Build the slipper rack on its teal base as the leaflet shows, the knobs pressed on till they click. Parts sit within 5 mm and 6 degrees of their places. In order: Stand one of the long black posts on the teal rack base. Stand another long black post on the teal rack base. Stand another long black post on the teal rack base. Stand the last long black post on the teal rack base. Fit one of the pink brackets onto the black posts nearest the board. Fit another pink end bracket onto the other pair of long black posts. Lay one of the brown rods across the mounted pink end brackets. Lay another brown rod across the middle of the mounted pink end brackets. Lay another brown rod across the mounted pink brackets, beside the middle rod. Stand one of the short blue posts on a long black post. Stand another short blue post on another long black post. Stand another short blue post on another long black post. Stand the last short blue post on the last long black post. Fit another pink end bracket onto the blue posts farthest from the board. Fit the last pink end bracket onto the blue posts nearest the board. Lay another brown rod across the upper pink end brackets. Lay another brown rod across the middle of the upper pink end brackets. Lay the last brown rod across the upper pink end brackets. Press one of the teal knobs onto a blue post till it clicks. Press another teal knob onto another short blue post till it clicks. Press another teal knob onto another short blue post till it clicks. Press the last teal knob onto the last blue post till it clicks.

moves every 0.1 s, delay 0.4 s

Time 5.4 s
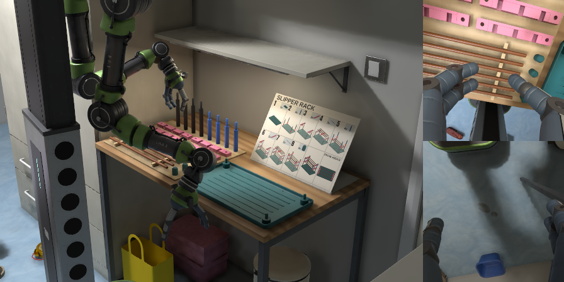C523 R479736625500600500586500552126t500425646i512574647m488574647e420652661 L466694796508599509575500434038t500528645i512473646m488473646e385654748

B515471489
B510482494
B504492497
hold
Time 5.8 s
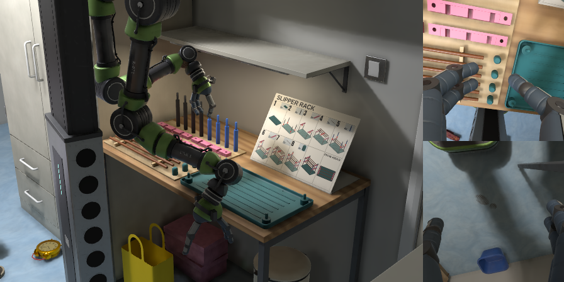C523 R495736606500600500588500547126t500425646i512574647m488574647e437652648 L492693779508599509571500430038t500528645i512473646m488473646e407654736

hold
hold
hold
hold
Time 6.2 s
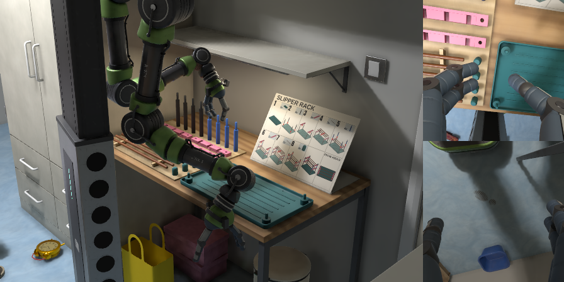C523 R500736601500600500589500546126t500425646i512574647m488574647e441651644 L500694773508599509570500429038t500528645i512473646m488473646e412654733

hold
hold
hold
hold
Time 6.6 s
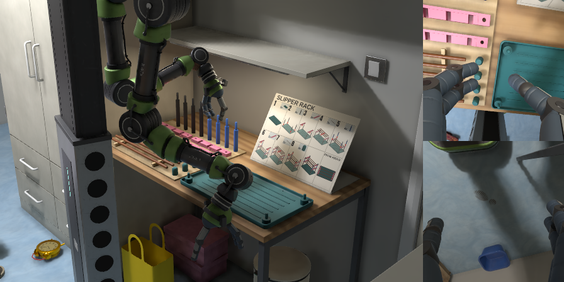C523 R499736601500600500589500546126t500425646i512574647m488574647e441652644 L498694774509599508570500429038t500528645i512473646m488473646e412654733

L498500500
R499504500e500505500 L499504500e500505500
R500513499e500513500 L500512499e500513500
R500523499e501522500 L500522499e500521500
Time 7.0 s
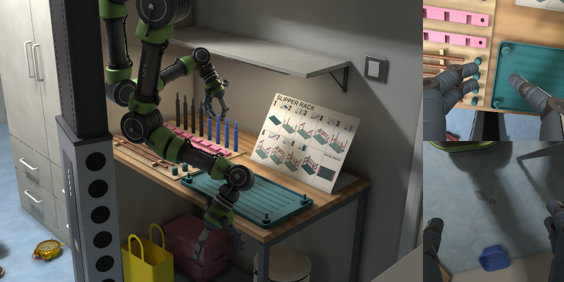C523 R499736601500600500589500546126t500425646i512574647m488574647e441652644 L499693773509599508570500429038t500528645i512473646m488473646e412654733

R500531499e502527499 L499530499e499527500
R499533500e501529499 L499533500e499529500
R499533500e501529499 L499533500e499529500
R499530500e500529500 L499530500e500529500
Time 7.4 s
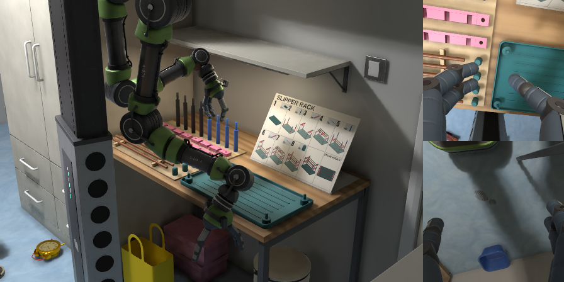C523 R499738601500600500589500546126t500425646i512574647m488574647e442655644 L499696774509599508570500429038t500528645i512473646m488473646e412657733

R500528500e500529500 L499528500e500529500
R500522500e498529501 L499522500e501529501
R499514500e498521501 L499514500e501521501
hold
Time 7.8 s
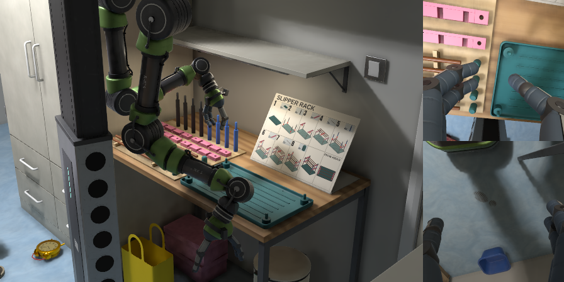C523 R499748601500600500589500546126t500425646i512574647m488574647e442664644 L499706774509599508570500429038t500528645i512473646m488473646e412666733

hold
hold
L499500499
hold
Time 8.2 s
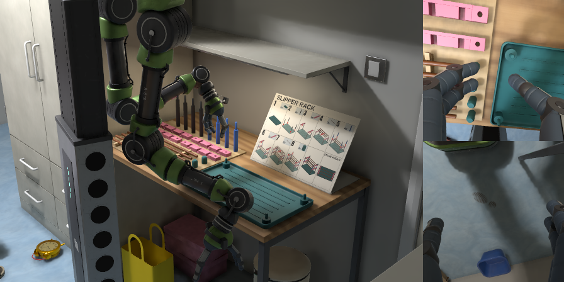C523 R500755601500600500589500546126t500425646i512574647m488574647e441671644 L499713774509599508570500429038t500528645i512473646m488473646e412674733

hold
L495498509500496499500
L490495520500492499500
L484492536499485498500
L479489548499481497500
L475488557499477496500
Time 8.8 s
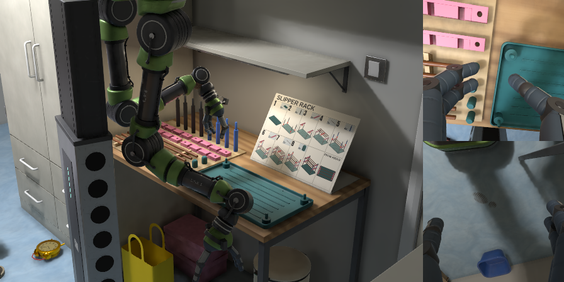C523 R499755601500600500589500546126t500425646i512574647m488574647e441671644 L499713774509599508570500429038t500528645i512473646m488473646e412674733

L473487562499475496500
L472486564499474496500
L472486565499473496500
L471486565499473496500
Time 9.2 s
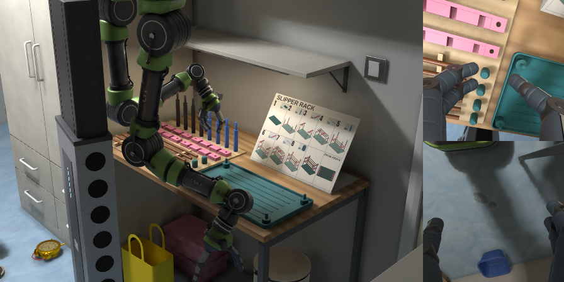C523 R499755601500600500589500546126t500425646i512574647m488574647e441671644 L493710787510599509582497443038t500528645i512473646m488473646e413674734

L471487566499473496500
L471487566499473496500
L471488566499473495500
L471488565499474495500
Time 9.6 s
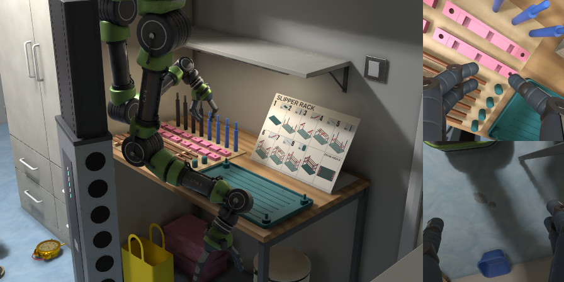C523 R499755601500600500589500546126t500425646i512574647m488574647e441671644 L485706807512599510594492468038t500528645i512473646m488473646e415674738

L471488566499474495500
L471488565498474495500
L471488565498473495500
L471489565498473495500
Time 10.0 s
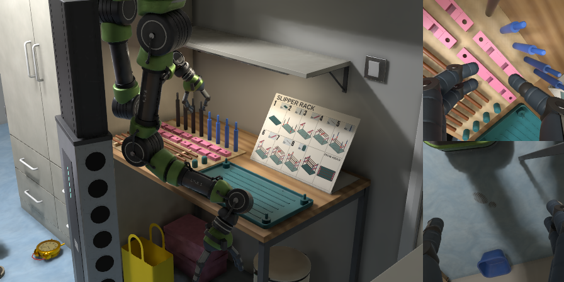C523 R499755601500600500589500546126t500425646i512574647m488574647e441671644 L476702828514598512599486496038t500528645i512473646m488473646e417673746

L472491565498474495500
L472493565498474495500
L472495565498474495500
L473496562498475495500
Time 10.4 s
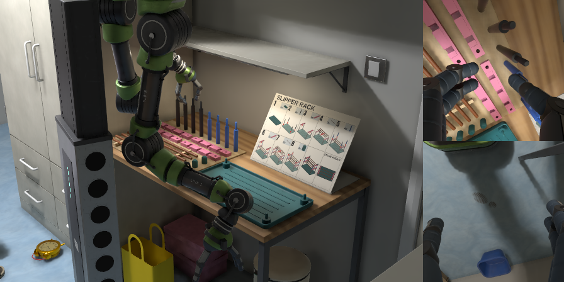C523 R499755601500600500589500546126t500425646i512574647m488574647e441671644 L468699848516598513595481525038t500528645i512473646m488473646e419670757

L476498556498477496500
L481499545499482497500
L486499532499487498500
L491499519500492498500
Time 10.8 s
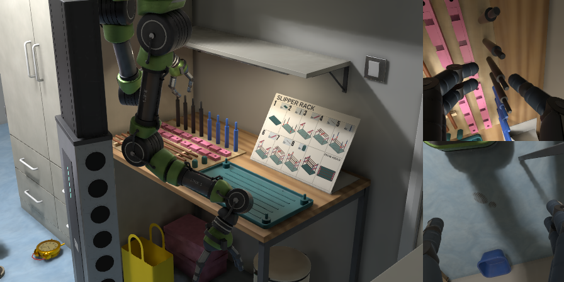C523 R499755601500600500589500546126t500425646i512574647m488574647e441671644 L459697869517597515583478550038t500528645i512473646m488473646e419666769

hold
hold
hold
hold
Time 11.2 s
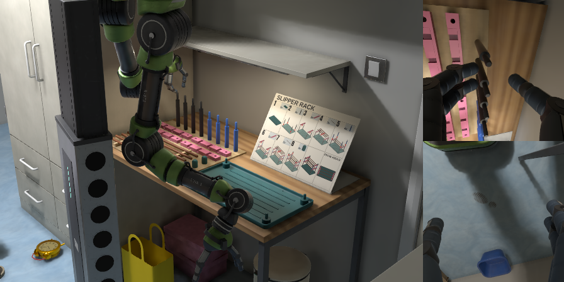C523 R499755601500600500589500546126t500425646i512574647m488574647e441671644 L454698881518597516573476564038t500528645i512473646m488473646e418662777

R500500499
hold
L500498498
L501498498
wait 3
L500506498498500503500t500499500i500501500m500501500
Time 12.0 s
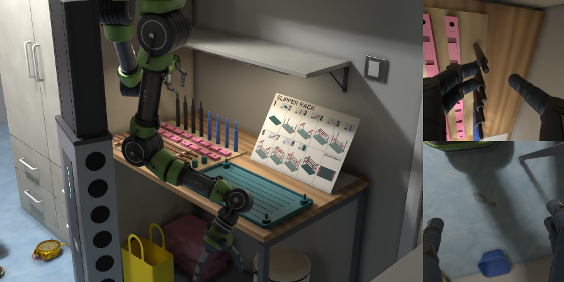C523 R499755601500600500589500546126t500425646i512574647m488574647e441671644 L454697882518597516572476565038t500528645i512473646m488473646e418662777

L500513498496500505500i500500501m500500501
L501523499493500508500t500495499i500503499m500503499
L500529499491500510500t500498500i500503500m500503500
L500532499490499511500t500496499i500504499m500504499
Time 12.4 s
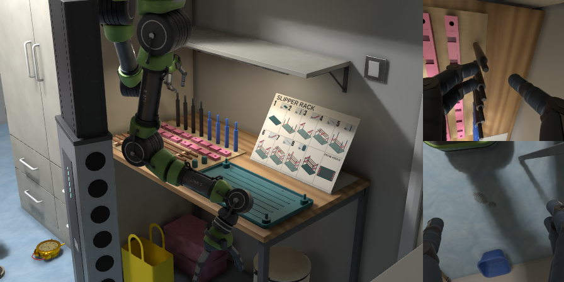C523 R499755601500600500589500546126t500425646i512574647m488574647e441671644 L454698882518597516572476565038t500528645i512473646m488473646e418662777

L500531499491499511500t500499500i500502500m500502500
L500531499493500509500t500497500i500502500m500502500
L499530499495500506500t500493498i500505499m500505499
L499527499t500496500i500504500m500504500
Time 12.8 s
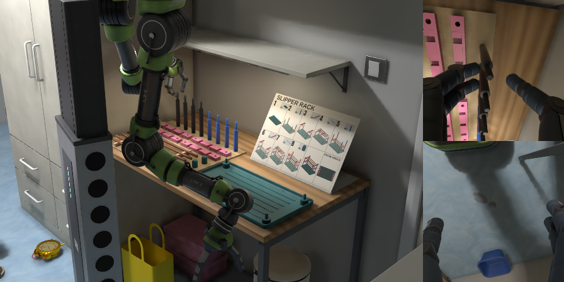C523 R499755601500600500589500546126t500425646i512574647m488574647e441671644 L454706882508599507574489567032t500525645i512476646m488476646e421660781

L500522499t500497501i500504501m500504501
L500514498t500499502i500503501m500503501
L500507498t500497501i500504500m500504500
L500502498500500500500t500495500i500505500m500505500
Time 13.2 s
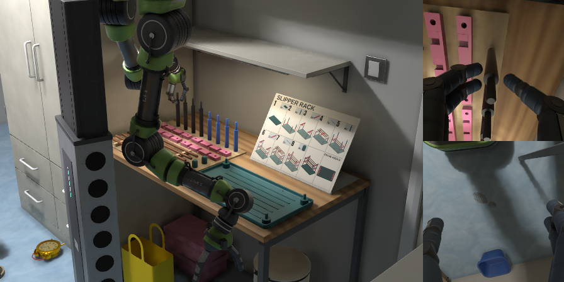C523 R499755601500600500589500546126t500425646i512574647m488574647e441671644 L454716882500600500574499567022t500519644i512480646m488480646e423657785

Lt500494500i500505500m500505500
Lt500495500i500505500m500505500
Lt500500499i500501500m500505500
L499499499t500498499i500502499m500501499
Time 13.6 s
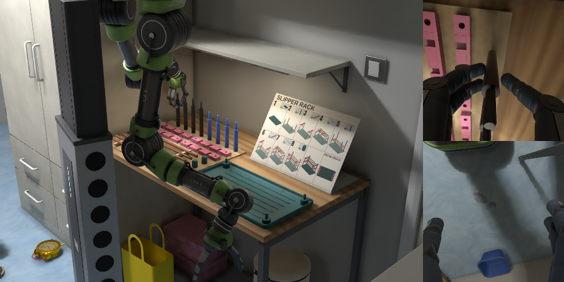C523 R499755601500600500589500546126t500425646i512574647m488574647e441671644 L454720882500600500574500567016t500517646i512484647m488484647e423657786

Lt500492497i500506498m500505498
Lt500486494i500510496m500508496
Lt500487495m500508497
Li500510496
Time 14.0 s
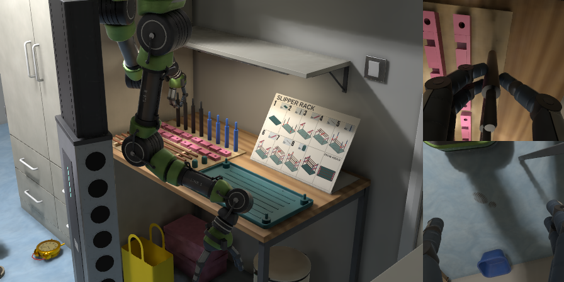C523 R499755601500600500589500546126t500425646i512574647m488574647e441671644 L454720882500600500574500567012t500515646i512485647m488487647e423657786

L500498500
Lt500490496m500508497
hold
L499498499
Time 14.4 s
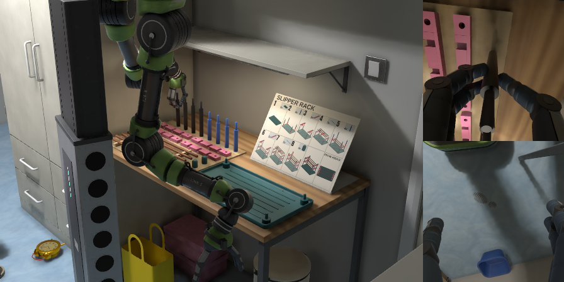C523 R499755601500600500589500546126t500425646i512574647m488574647e441671644 L454720882500600500574500567009t500512645i512486647m488488646e423657786

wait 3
L499489498
L498481497
L494475491500501500500
L490475483500502499500
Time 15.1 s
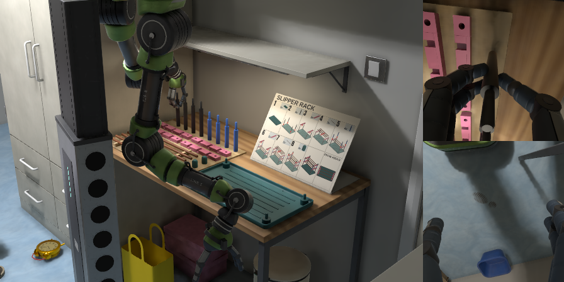C523 R499755601500600500589500546126t500425646i512574647m488574647e441671644 L454720882500600500574500567009t500512645i512486647m488488646e423656786

L485476470500504498500
L483476458501506498500
L488478445501508498500t500489496i500511496m500509497
L497480436501511499500t500488495i500512495m500510496
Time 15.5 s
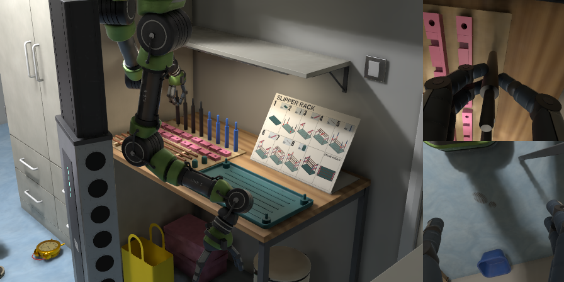C523 R499755601500600500589500546126t500425646i512574647m488574647e441671644 L453715881500600500574500567009t500512645i512486647m488488646e422658784

L510485431500512499500t500486494i500514495m500511496
L521489430500513499500t500485493m500511495
L529494431500514500500
L533496432500514500500
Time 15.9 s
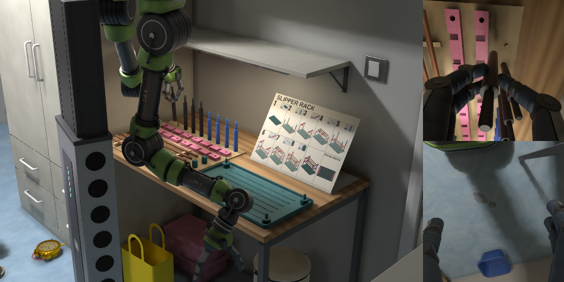C523 R499755601500600500589500546126t500425646i512574647m488574647e441671644 L449708868502600501578498562009t500512645i512486647m488488646e418666770

L536498433500514500500
L537499433500513500500
L537499434500513500500
L537499435500513501500
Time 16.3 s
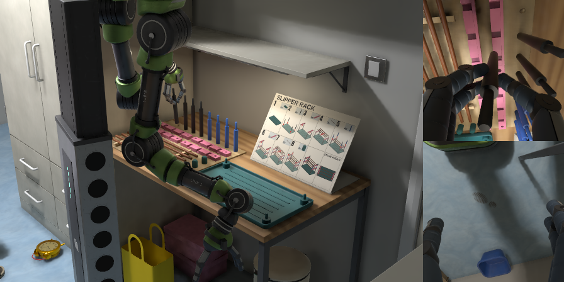C523 R499755601500600500589500546126t500425646i512574647m488574647e441671644 L455705847503600502586497551008t500512645i512486647m488489646e418671755

L538499435499513501500
L538500435499514501500
L539500435499513500500t500488495m500509496
L539501436499513500500t500486494i500515494m500511496
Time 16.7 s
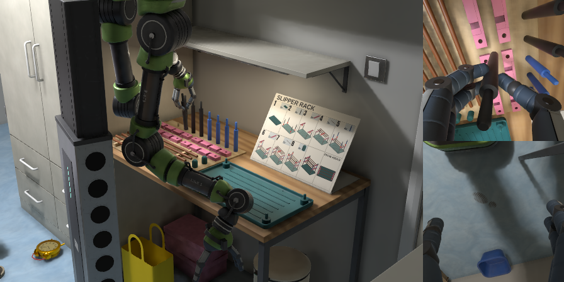C523 R499755601500600500589500546126t500425646i512574647m488574647e441671644 L467705827503600502593497538008t500512645i512486647m488489646e416673742

L539500436499513500500
L539500436499514500500
L539500436499514500500
L539500437499514500500
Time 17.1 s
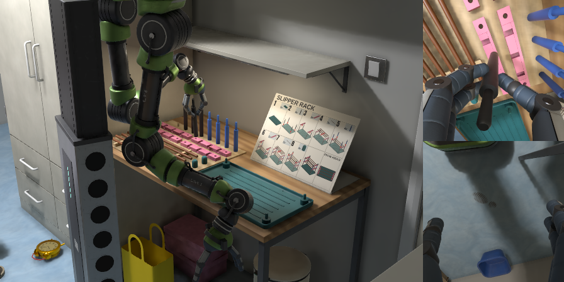C523 R499755601500600500589500546126t500425646i512574647m488574647e441671644 L479705807501600501597498524008t500512645i512486647m488488646e413674734

L537499441499513500500
L533499447499511500500
L526499458499509500500
L519499469499507500500
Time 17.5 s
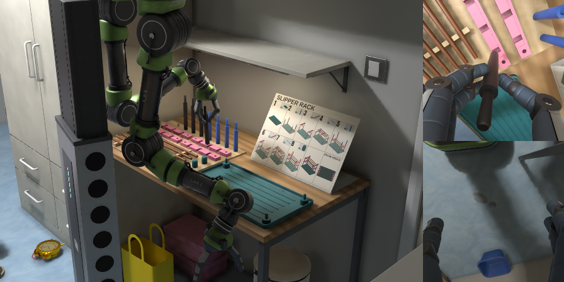C523 R499755601500600500589500546126t500425646i512574647m488574647e441671644 L492705788501600501600499510008t500512645i512486647m488489646e411674732

L511499481
Lt500491497i500511495m500507497
hold
hold
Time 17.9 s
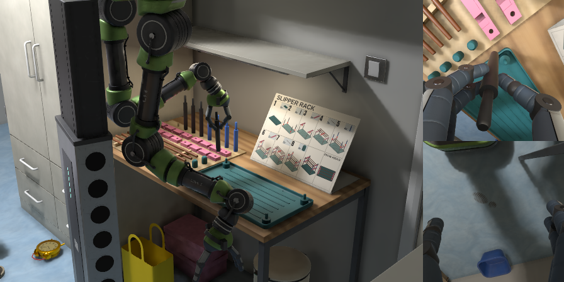C523 R499755601500600500589500546126t500425646i512574647m488574647e441671644 L502705772500600500600500498008t500512645i512486647m488489646e412674733

Li500511496
hold
hold
hold
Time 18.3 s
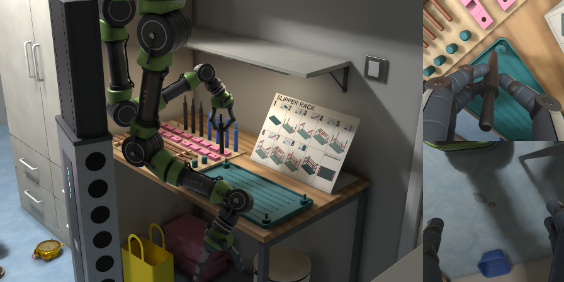C523 R499755601500600500589500546126t500425646i512574647m488574647e441671644 L504705768500600500600500495008t500513645i512486646m488489646e413674733

L499500500
hold
hold
L507504499501500500500
L514508498501500501500
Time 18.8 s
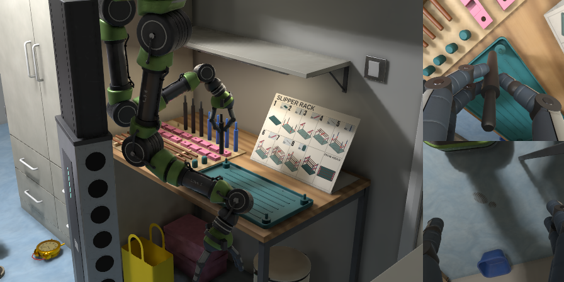C523 R499755601500600500589500546126t500425646i512574647m488574647e441671644 L505705768500600500600500495009t500513645i512486646m488489646e413674733

L516512498
L513514499501500501500
L507515500501500500500
L503517500
L500517499
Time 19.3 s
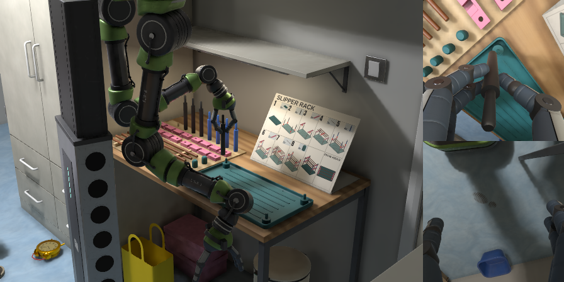C523 R499755601500600500589500546126t500425646i512574647m488574647e441671644 L508707768499600500600501495009t500513645i512486646m488489646e415674734

L499517499
L499513499
hold
hold
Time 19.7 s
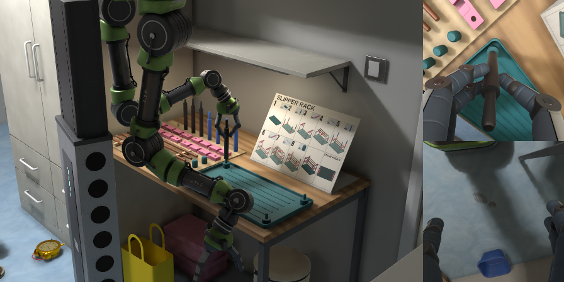C523 R499755601500600500589500546126t500425646i512574647m488574647e441671644 L510712768499600501600501495009t500513645i512486646m488489646e415674734

hold
hold
Lt500495498i500506498m500503499
Lt500499500i500501500m500501500
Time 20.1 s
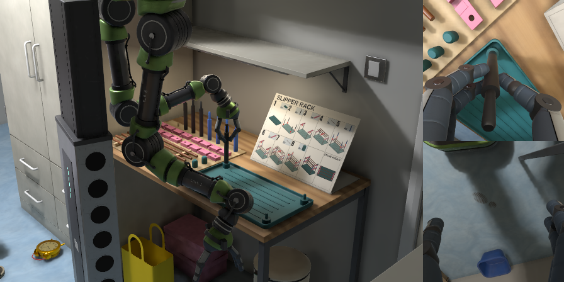C523 R499755601500600500589500546126t500425646i512574647m488574647e441671644 L510716768499600501600501495008t500513645i512486646m488489646e415674734

L499499500t500502500i500498500m500499500
Lt500503500i500497500m500497500
Lt500504500i500496500m500496500
Lt500508500i500492500m500491500
Li500494500
Li500497500
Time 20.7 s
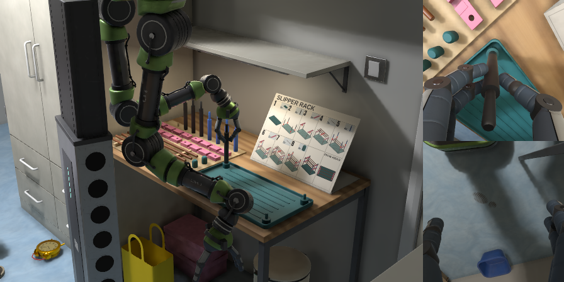C523 R499755601500600500589500546126t500425646i512574647m488574647e441671644 L510715768499600501600501495013t500515645i512484647m488487646e415674734

hold
L500496499t500499500i500501500
L499486499t500499500
L499474499t500503500i500497500m500497500
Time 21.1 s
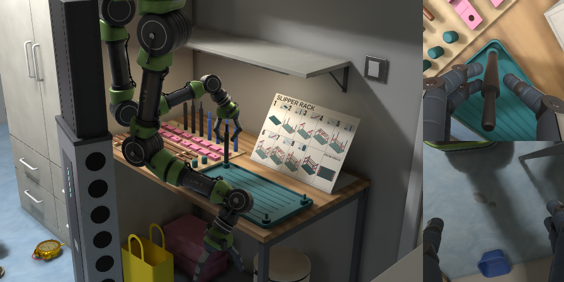C523 R499755601500600500589500546126t500425646i512574647m488574647e441671644 L510715768499600501600501495027t500522646i512478647m488479646e415674734

L499459499
L499451500t500505500i500495500m500495500
L499451501
L497459505500499500500t500503500
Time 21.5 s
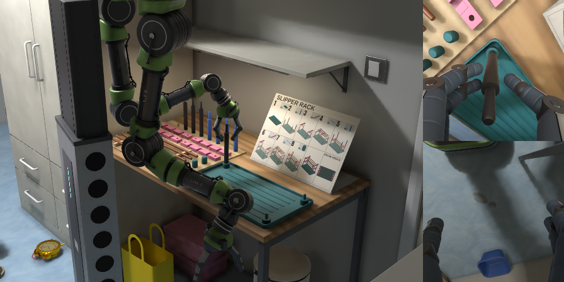C523 R499755601500600500589500546126t500425646i512574647m488574647e441671644 L510712768499600501600501495027t500522646i512478647m488478646e415674734

L494472512501498499500
L489483523502497498500t500501500
L483491537503495496500
L478497550504493495500
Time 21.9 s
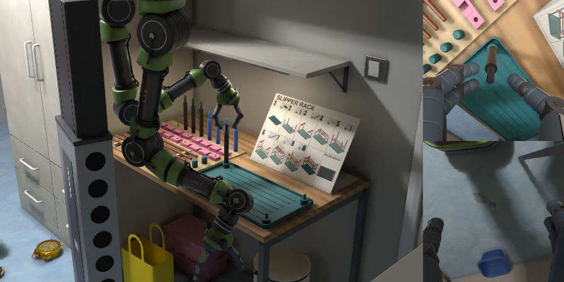C523 R499755601500600500589500546126t500425646i512574647m488574647e441671644 L510698768499600501600501495037t500527646i512474647m488473646e419673736

L473500559505490493500
L471501565505489492500
L469501568505488492500
L469501569505488492500
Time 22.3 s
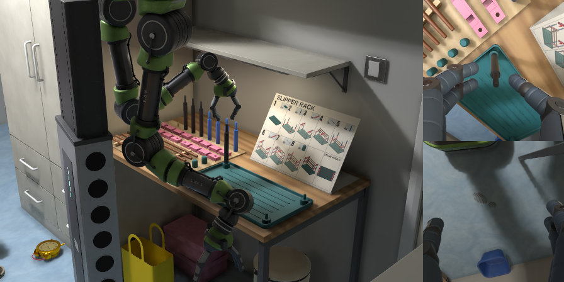C523 R499755601500600500589500546126t500425646i512574647m488574647e441671644 L506694778503600504600497500038t500528646i512473647m488473646e418673736

L469501569505487492500
L468500569505487492500
L468500569505488492500
L468500569505488491500
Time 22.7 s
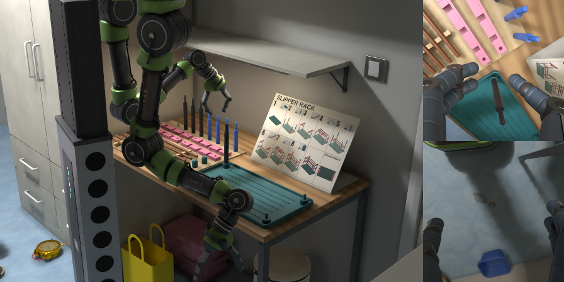C523 R499755601500600500589500546126t500425646i512574647m488574647e441671644 L497695799510599509599489511038t500528646i512473647m488473646e416674737

L469501569505489491500
L470502569505489491500
L471503570504489491500
L472504569504489491500
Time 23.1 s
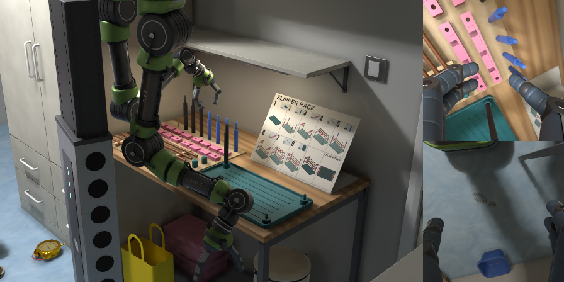C523 R499755601500600500589500546126t500425646i512574647m488574647e441671644 L488695820518597515595479523038t500528646i512473647m488473646e416673740

L474504565504490492500
L478504557503491493500
L483503545503493494500
L488502532
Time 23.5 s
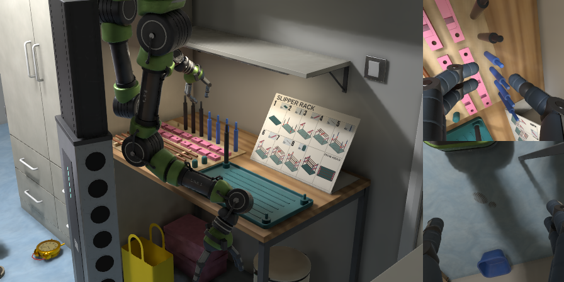C523 R499755601500600500589500546126t500425646i512574647m488574647e441671644 L479696842525594522589469533038t500528646i512473647m488473646e418672748

L493501518501497497500
hold
L498499502
L499498500501500500500
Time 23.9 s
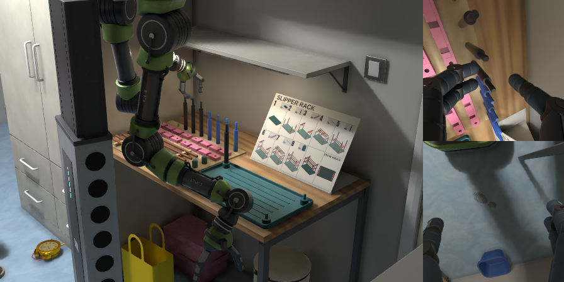C523 R499755601500600500589500546126t500425646i512574647m488574647e441671644 L474697858530592526584462539038t500528646i512473647m488473646e418671756

hold
hold
hold
hold
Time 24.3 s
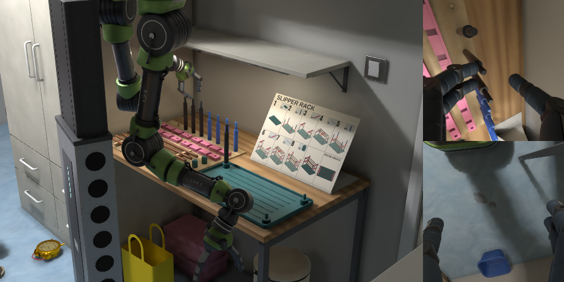C523 R499755601500600500589500546126t500425646i512574647m488574647e441671644 L473697861530591527583461540038t500528646i512473647m488473646e418670757

hold
L500499498
L500499497
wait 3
L500504499497500503500t500499500m500501500
L500509499494500506500i500501500m500499500
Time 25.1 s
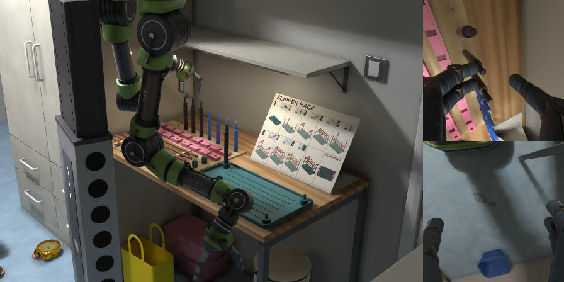C523 R499755601500600500589500546126t500425646i512574647m488574647e441671644 L473697861530591527583461540038t500528646i512473647m488473646e418670757

L501515500491500509500t500495499i500504499m500503500
L500519500490500512500t500498500i500502500m500502500
L500523500488500513500t500495499i500504499m500503500
L500523500487500514500t500499500i500501500
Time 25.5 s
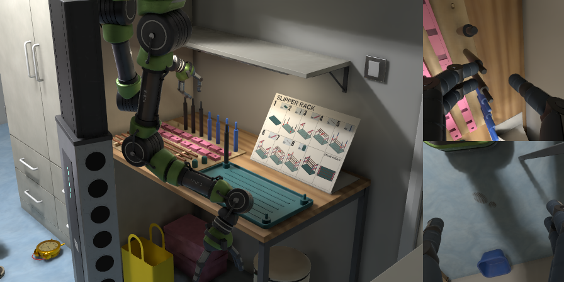C523 R499755601500600500589500546126t500425646i512574647m488574647e441671644 L473698860528593525584463541038t500528646i512473647m488473646e419670758

L501523500487500514500t500496499i500503499m500503499
L500523500488500514500t500501500i500499500m500499500
L500524500490500512500t500497500i500503500m500502500
L500525500493500509500t500499501i500502501m500502501
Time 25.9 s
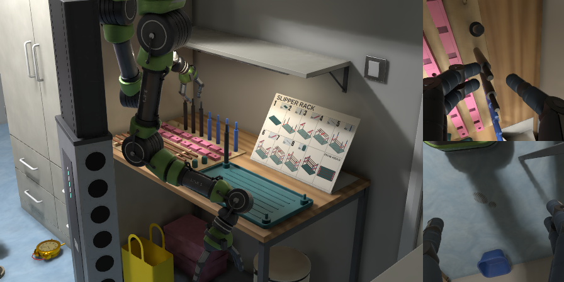C523 R499755601500600500589500546126t500425646i512574647m488574647e441671644 L473705860516598513587480544031t500524645i512477646m488476646e422668764

L500525500t500497501i500504501m500504501
L500523499498500503500t500496500i500504500m500504500
L499516499t500495500i500505500m500505500
Lt500495500i500506500m500506500
